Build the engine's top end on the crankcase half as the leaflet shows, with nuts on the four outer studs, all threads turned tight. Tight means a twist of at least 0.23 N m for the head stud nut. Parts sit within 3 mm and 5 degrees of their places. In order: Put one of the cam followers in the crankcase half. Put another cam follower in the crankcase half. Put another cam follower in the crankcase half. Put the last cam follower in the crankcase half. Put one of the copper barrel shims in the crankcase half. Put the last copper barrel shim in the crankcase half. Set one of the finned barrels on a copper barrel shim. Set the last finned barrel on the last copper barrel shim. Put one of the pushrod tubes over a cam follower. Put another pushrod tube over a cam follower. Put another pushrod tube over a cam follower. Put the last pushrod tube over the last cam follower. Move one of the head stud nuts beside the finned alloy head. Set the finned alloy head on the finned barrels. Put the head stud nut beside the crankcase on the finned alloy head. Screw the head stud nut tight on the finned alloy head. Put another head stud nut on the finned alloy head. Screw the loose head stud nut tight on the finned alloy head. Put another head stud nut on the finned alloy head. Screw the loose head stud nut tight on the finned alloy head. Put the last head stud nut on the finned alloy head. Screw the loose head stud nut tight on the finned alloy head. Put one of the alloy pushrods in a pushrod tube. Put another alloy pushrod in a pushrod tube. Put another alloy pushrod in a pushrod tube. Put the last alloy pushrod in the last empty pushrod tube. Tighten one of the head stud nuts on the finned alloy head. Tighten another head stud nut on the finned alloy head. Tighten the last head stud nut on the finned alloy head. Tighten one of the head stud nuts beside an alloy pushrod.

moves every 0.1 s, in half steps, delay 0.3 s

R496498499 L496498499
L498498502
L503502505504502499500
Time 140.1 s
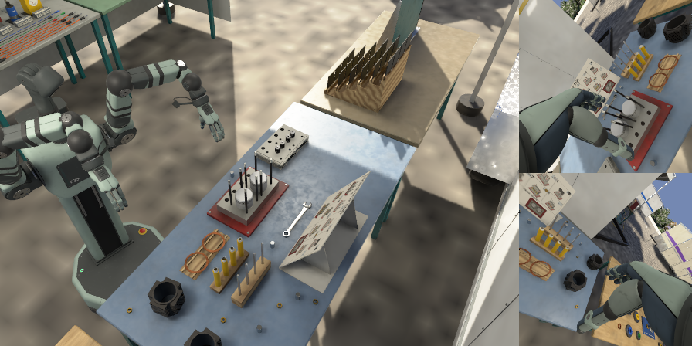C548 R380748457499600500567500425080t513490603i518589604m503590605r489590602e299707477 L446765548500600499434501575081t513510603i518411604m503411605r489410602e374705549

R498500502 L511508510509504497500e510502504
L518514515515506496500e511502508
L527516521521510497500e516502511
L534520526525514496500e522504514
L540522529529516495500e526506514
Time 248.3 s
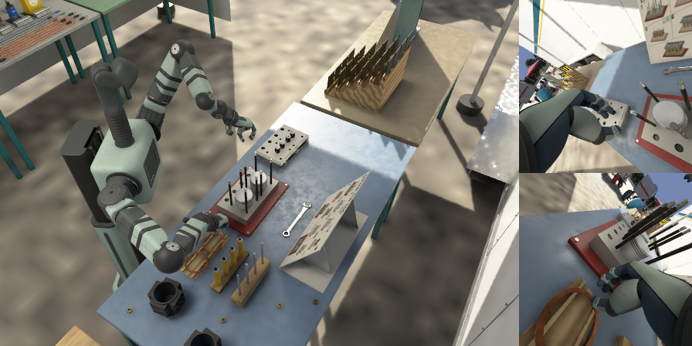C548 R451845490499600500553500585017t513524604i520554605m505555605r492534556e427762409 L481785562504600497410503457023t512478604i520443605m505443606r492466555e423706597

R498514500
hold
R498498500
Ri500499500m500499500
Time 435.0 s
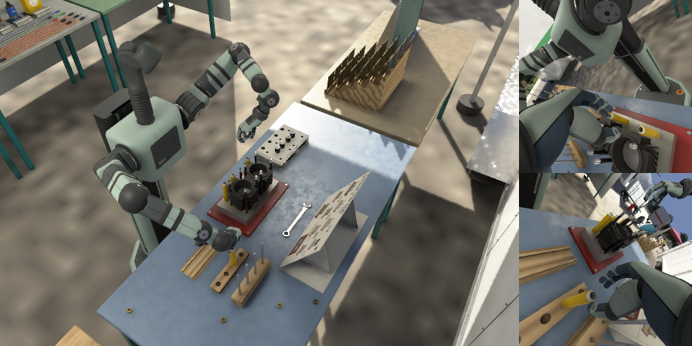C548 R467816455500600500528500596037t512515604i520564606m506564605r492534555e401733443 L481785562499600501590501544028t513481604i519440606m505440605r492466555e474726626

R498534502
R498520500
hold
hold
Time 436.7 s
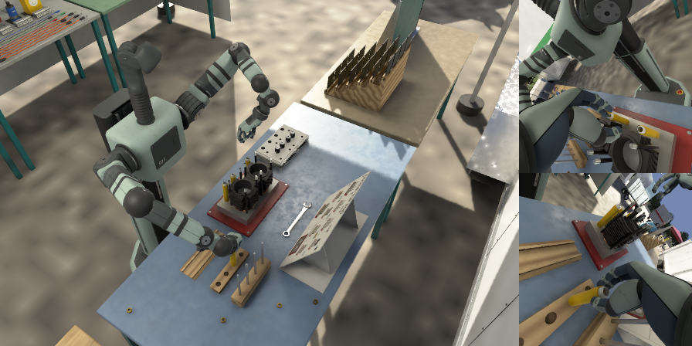C548 R467825455500600500529500596016t513525604i520553605m505554605r492534553e404736442 L481785562499600501590501544028t513481604i519440606m505440605r492466555e474726626

R498484500
Rt501514496m500493497r500500498
Rt501516495i499493498m500492497r500500498
Rt501518494i499492497m500491496
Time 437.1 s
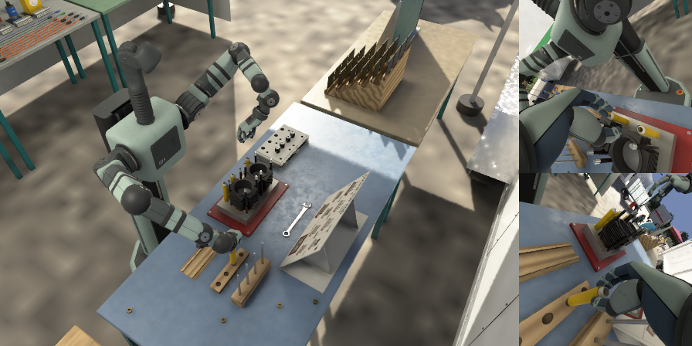C548 R467819455500600500529500596016t512524604i520553605m505554605r492534551e403734443 L481785563499600501590501544028t513481604i519440606m505440605r492466555e474726626

R498494500t501519493i499491497r500501498 L500498498
R498472500 L516498490
R498446500t502518494 L536500480
R498420500 L558500469
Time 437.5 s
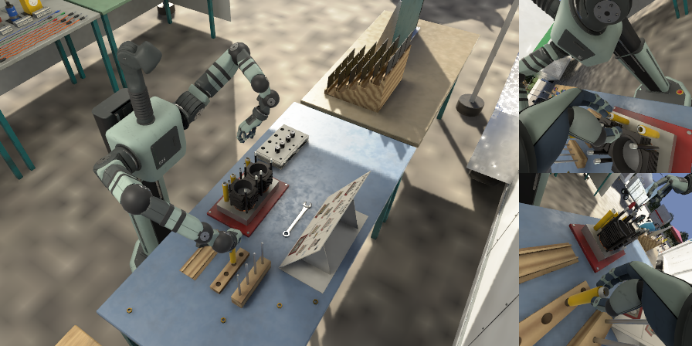C548 R467819455500600500529500596015t512525604i520552605m505554605r492534549e403734443 L481785562499600501590501544028t513481604i519440606m505440605r492466555e474725625

R499404504m499490496r500501499 L571498461
R500398514e476462508 L578498456
R499402528502500500500e478466511 L578500456e516476393
R502410549t502516495i498493498r500501500 L576500458e511486398
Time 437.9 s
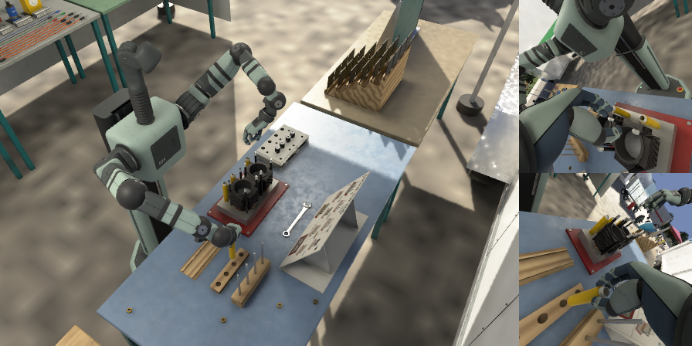C548 R467806455500600499529500596015t512525604i521552605m506554605r492535548e398725445 L492785557498600501590501544028t513481604i519440606m505440605r492466555e477720612

R503422567 L569498463e513502411
R502440585 L553498474e513512435
R502458596 L535500484e511514459
R504468600 L517500493e508510479
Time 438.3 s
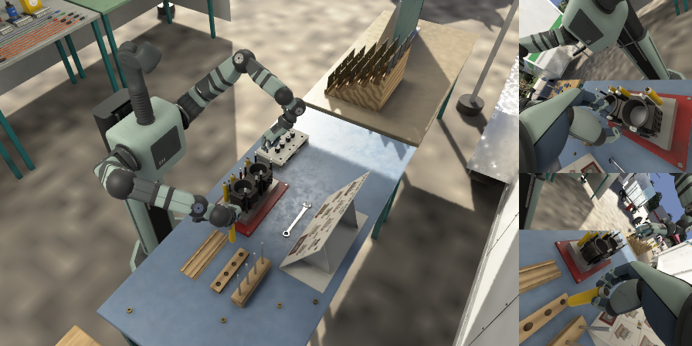C548 R468785463500600500529500596015t512525604i520552605m505554605r492536547e394717448 L509785547498600501590501543028t513481604i519440606m505440605r492466555e481717591

R503476602 Le504506490
R503480604t501511497i499495499m500494498
R503482604
R503482602502500498500
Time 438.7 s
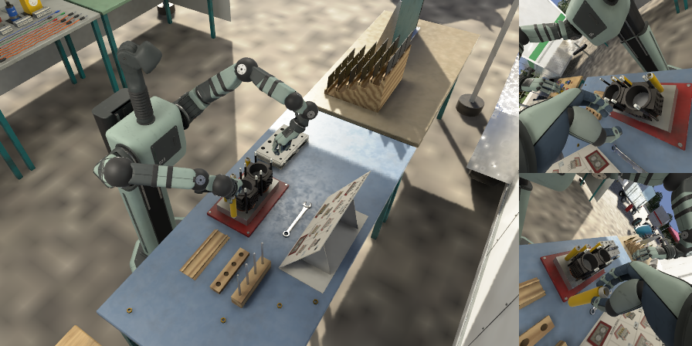C548 R469777484500600499529501596015t512525604i520552605m505554605r492536547e394712454 L517785544498600501590501543028t513481604i519440606m505440605r492466555e482719586

R501482602t501510497i499495498
R501482602
R503480604502502500500t501512496m500493497
R503482602
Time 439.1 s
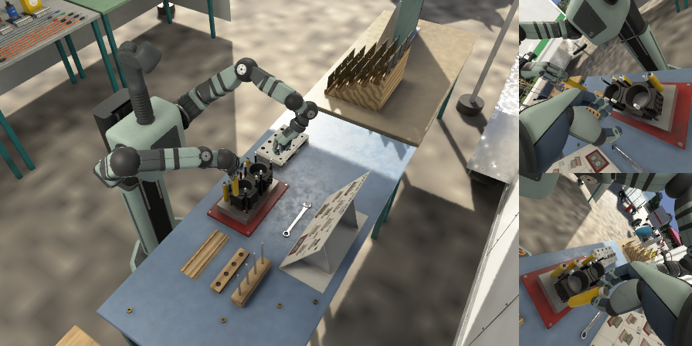C548 R470773507500600500529500596016t512525604i520553606m505554606r492536547e399709461 L517785544498600501590501543028t513481604i519440606m505440605r492466555e482719586

R501490602
R500508599t501513496i499494498m500492496
R501530593t501515495i499493498m500491496
R500558571t502517495i499492498e547528534
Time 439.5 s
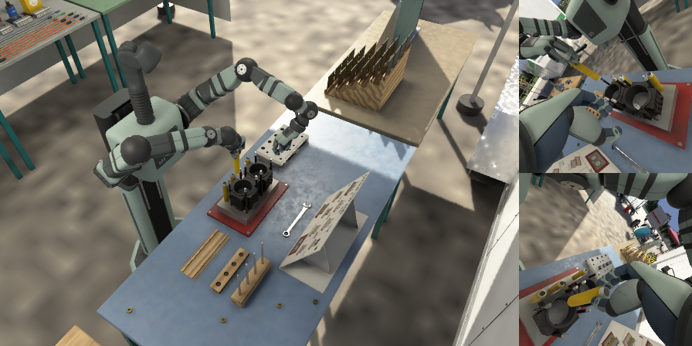C548 R471770530500600500530500595016t512525604i520552605m505554605r492536547e406708472 L517785544499600501590501543028t513481604i519440606m505440605r492466555e482719586

R498582548t502518494i498492497m500490496
R498596526
R497600508 L496498497
R496598499
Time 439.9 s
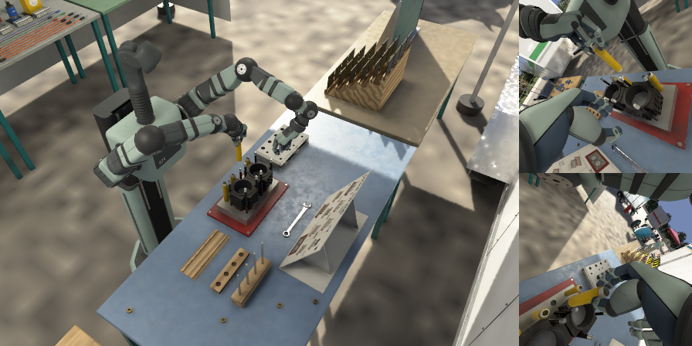C548 R472779549500600500530500595015t512525604i520552605m505553605r492536547e415712481 L517785544499600501590501544028t513481604i519440606m505440605r492466555e482719586

R496592499
R496574499t501516495i499493498m500491496
R496550499t501512496i500495499m500493497
R496524499
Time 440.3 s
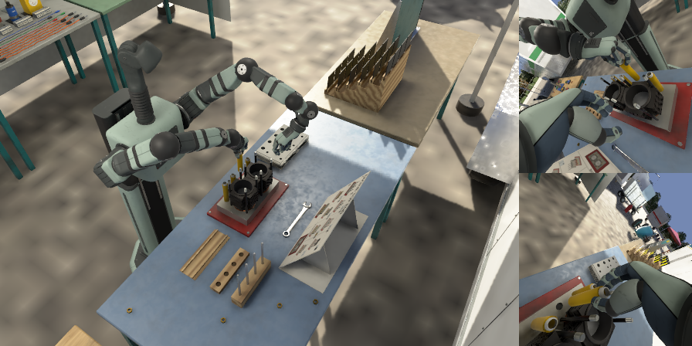C548 R472801551500600500530500595015t512525604i519552605m505553605r492536547e423721482 L517785544499600501590501543028t513481604i519440606m505440605r492466555e482719586

hold
hold
hold
hold
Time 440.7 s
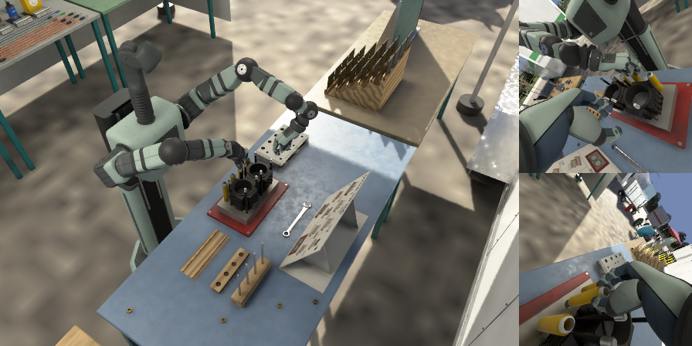C548 R472811551500600500530500595016t512525604i520552605m505554605r492536547e426725483 L517785544499600501590501544028t513481604i519440606m505440605r492466555e482719586

hold
L496498499
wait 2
R498510498502498500500
R498520498
R496520497502500500500
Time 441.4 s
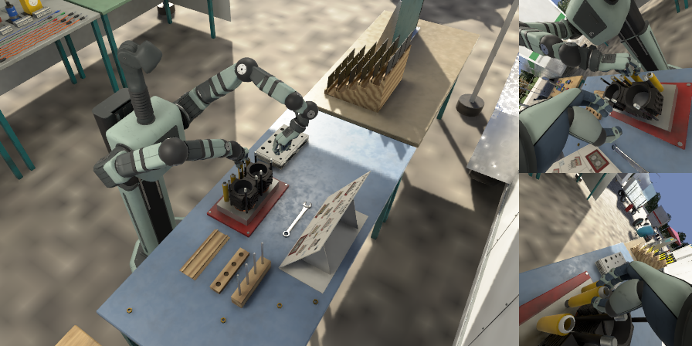C548 R472811551500600500530500595016t512525604i520552605m505554605r492536547e425725483 L517785544499600501590501544028t513481604i519440606m505440605r492466555e482719586

R496516497
R496514499
R498512500500500498500
R498506500 L496498499
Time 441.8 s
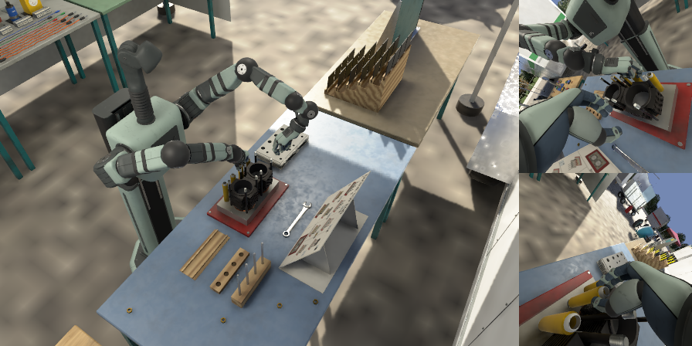C548 R472815550499600502529499596016t512525604i520552605m505554605r492536547e427728482 L517785544499600501590501544028t513481604i519440606m505440605r492466555e482719586

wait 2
Rt500506499i499497499m500496499
Rt500499500i500499500m500499500
Ri500501500m500501500
hold
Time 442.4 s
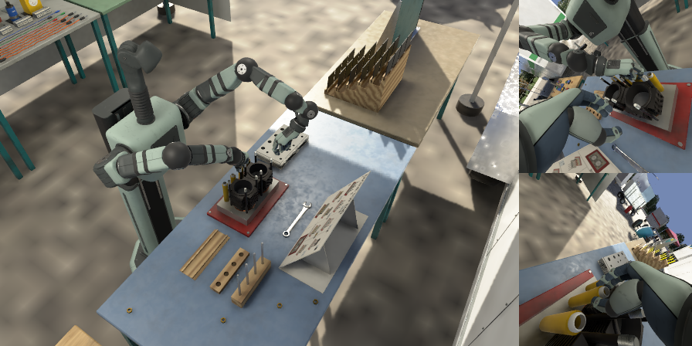C548 R472817550500600502529498596018t512523604i520553605m505554605r492536547e428729482 L517785544499600501590501544028t513481604i519440606m505440605r492466555e482719586

Rt500500499i500502500m500501500
Rt500499500i500502500m500501500
R496500499t500496500i500504500m500504500
Rm500505500
Rt500498500m500503500
Ri500503500r500499504
R498492500r500498505
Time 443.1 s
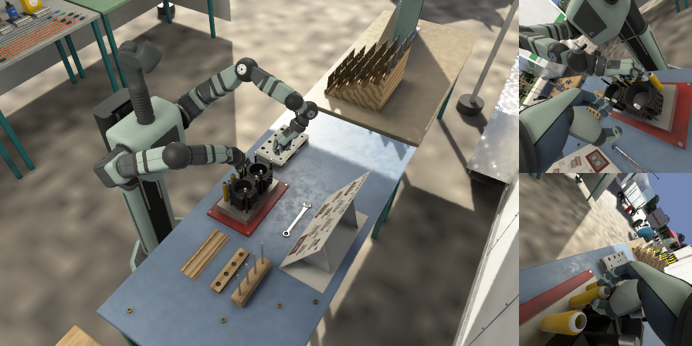C548 R472817550500600502529498596025t512520604i520557605m505558605r492536547e428729482 L517785544499600501590501543028t513481604i519440606m505440605r492466555e482719586

R498480500t501500501r500498506
R498472500r500499504
R496472499r500499503
R496478499r500500502
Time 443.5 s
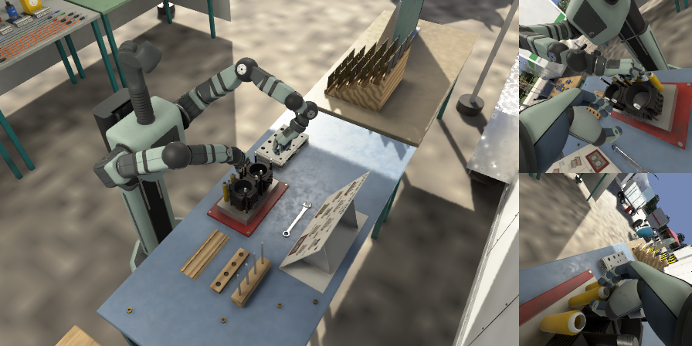C548 R472815550500600502529498596027t512519604i520560605m505560605r492535552e427728482 L517785544499600501590501543028t513481604i519440606m505440605r492466555e482719586

hold
Rr500500501
hold
hold
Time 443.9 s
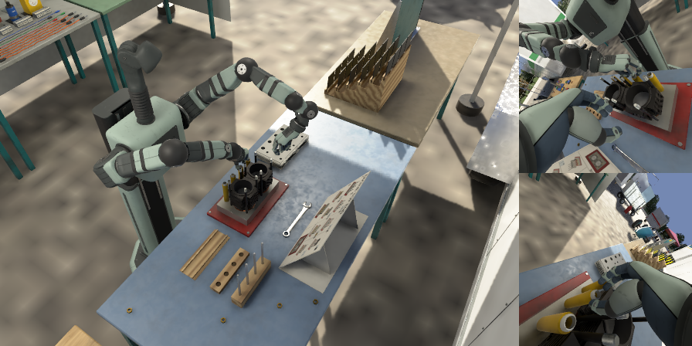C548 R472811550500600502529498596027t513519605i520560605m505560605r492534555e426725482 L517785544499600501590501544028t513481604i519440606m505440605r492466555e482719586

R498474500500502500500e495494493
R496444499500506500500
R493422493500512500500
R489414482500520500500
R480438452500524500500
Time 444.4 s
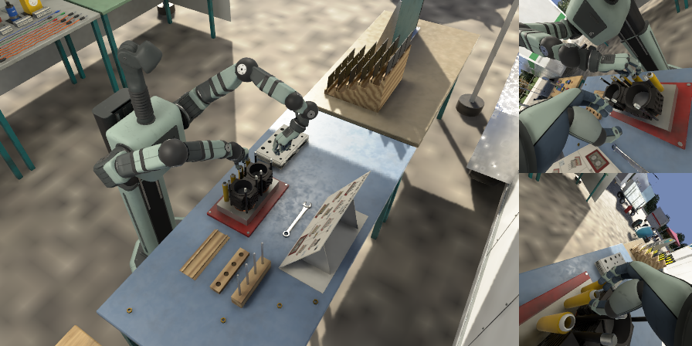C548 R473807550500600502531498595027t513520605i520560605m505560605r492534555e424723481 L517785544499600501590501544028t513481604i519440606m505440605r492466555e482718586

R471470420500524500500
R465490403500522500500
R464500401500522500500
R464502401500522500500e442498434
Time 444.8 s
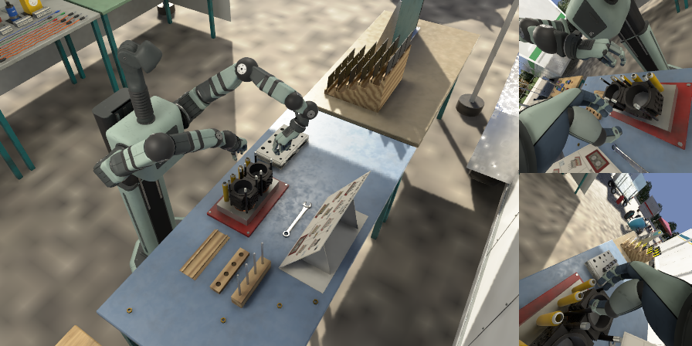C548 R469793543500600502545498589027t513520605i520560605m505560605r492534555e412713473 L516785544499600501590501544028t513481604i519440606m505440605r492466555e482719586

R464502403498520500500e440504435
R464502403498520502500
R464502403500522502500
R464502403500522500500
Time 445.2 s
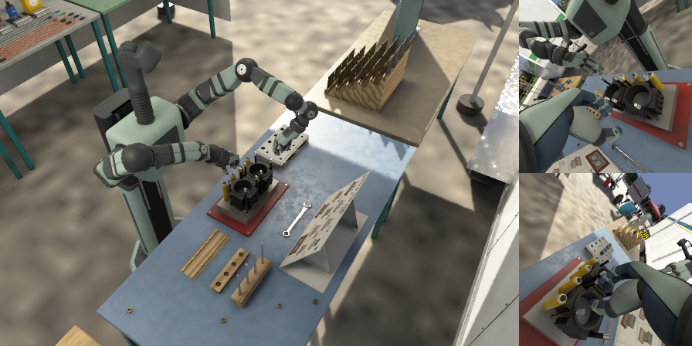C548 R462793521501600502559498580027t513520605i520560605m505560605r492534555e399712457 L517785544498600501590501544028t513481604i519440606m505440605r492466555e482719586

R464502401498520500500
R464502401498520500500
R465502403498522500500
R464504403498522502500
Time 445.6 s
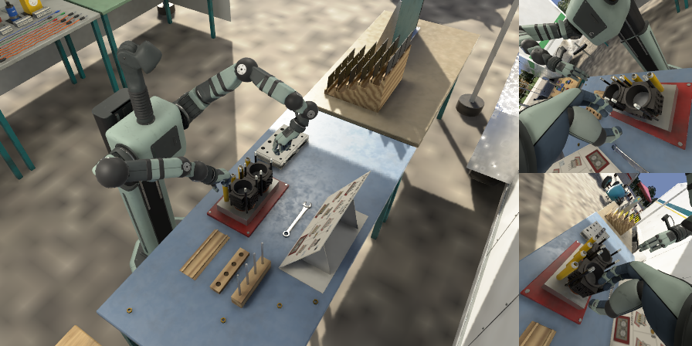C548 R455793499501600502572498570027t513520605i520560605m505560605r492534555e382713446 L517785544498600501590501544028t513481604i519440606m505440605r492466555e482719586

R464502403500522502500e430530470
R464502403500522500500
R464504403498522500500
R464502403498522502500
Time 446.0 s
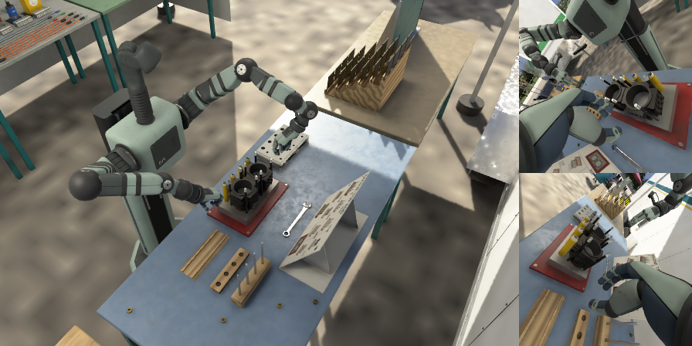C548 R447794478501600501582499557027t513520605i520560605m505560605r492534555e365718439 L516785544499600501590501544028t513481604i519440606m505440605r492466555e482719586

R465502405500520502500
R465502405500520500500
R465504403498522500500
R463502405498522502500e464532494
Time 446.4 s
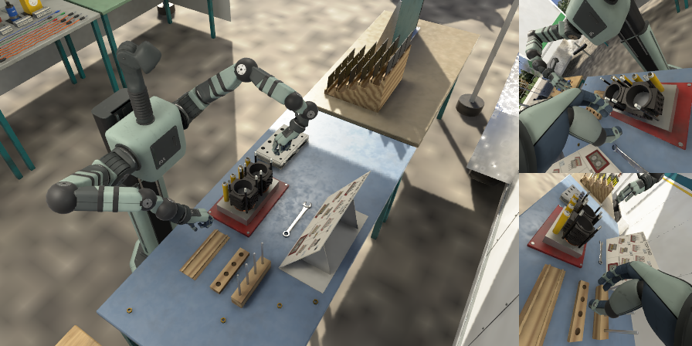C548 R440795456501600501591498542027t513520605i520560605m505560605r492534555e350725436 L516785544499600501590501544028t513481604i519440606m505440605r492466555e482719586

R463502405500522502500e471544489
R465504405500522502500e478552486
R465504405498522502500e484554485
R465504407498522502500e492542488
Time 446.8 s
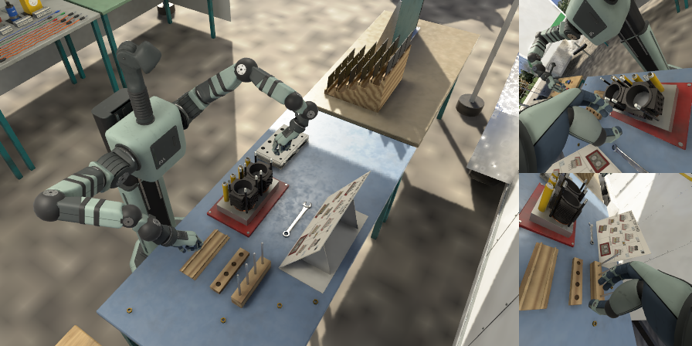C548 R432796434501600501596498527027t513520605i520560605m505560605r492534555e341734434 L516785544499600501590501544028t513481604i519440606m505440605r492466555e482719586

R463504407500522500500e501520494
R465502407500520500500e505504497
R465502407498520502500
R465504407498522502500
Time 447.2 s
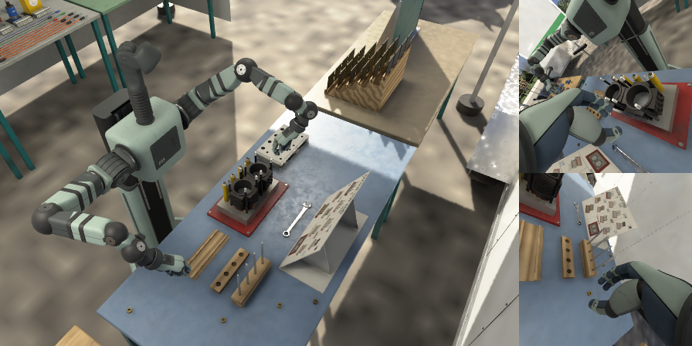C548 R425797412501600501599499511027t513520605i520560605m505560605r492534555e337744432 L516785544499600501590501544028t513481604i519440606m505440605r492466555e482719586

R465502405500522500500
R467502407500522500500
R466502409498522502500
R468502412498520502500
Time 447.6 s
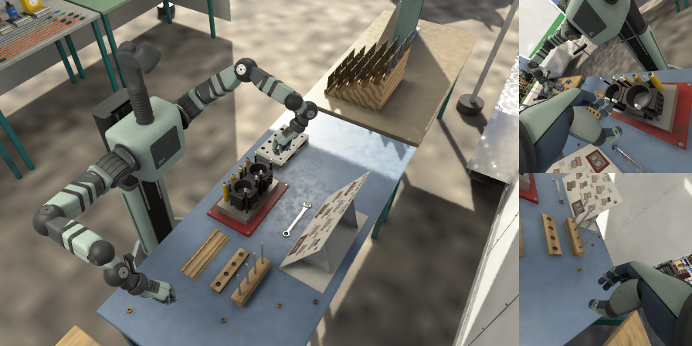C548 R417798391501600501600499494027t513520605i520560605m505560605r492534555e340742431 L516785544499600501590501544028t513481604i519440606m505440605r492466555e482719586

R469502416498520500500
R476500435498516500500
R483500457498510500500
R491498480
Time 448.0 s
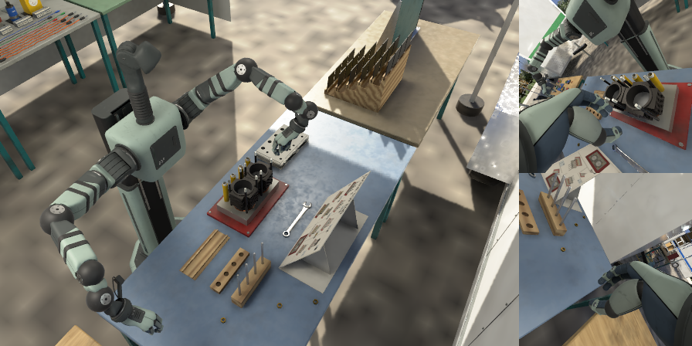C548 R410799370501600501598500478027t513520605i520560605m505560605r492534555e350740429 L516785544499600501590501544028t513481604i519440606m505440605r492466555e482719586

hold
hold
hold
hold
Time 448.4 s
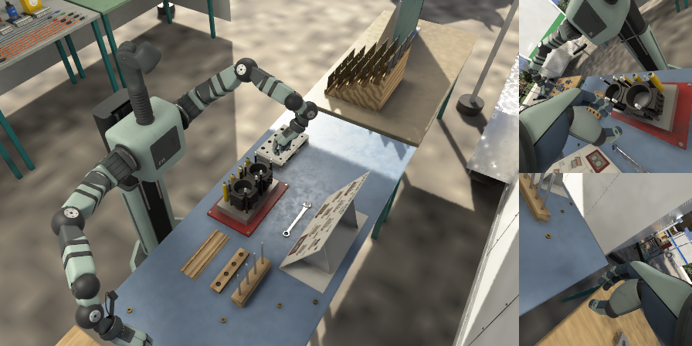C548 R408800361501600501596499472027t513520605i520560605m505560605r492534555e354741428 L516785543499600501590501543028t513481604i519440606m505440605r492466555e482719586

hold
hold
R499498506
hold
hold
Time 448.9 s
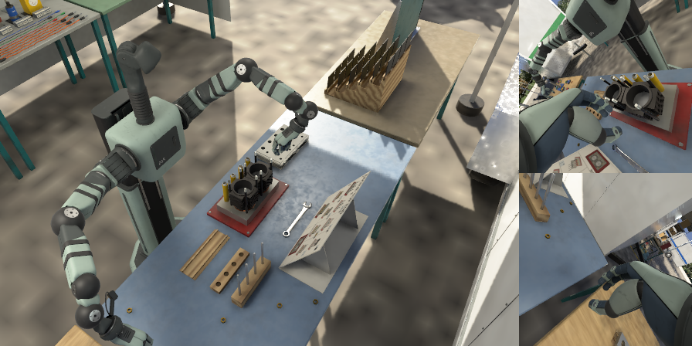C548 R408800361501600501596499472027t513520605i520560605m505560605r492534555e354741428 L516785544499600501590501544028t513481604i519440606m505440605r492466555e482719586

hold
Rt500499500i499501500
Rt500493501i499508502m500493495
Rt500482501i497518501m499481481
Rt500475500i496525499m500478466
Rt500477497i495520497m501485467
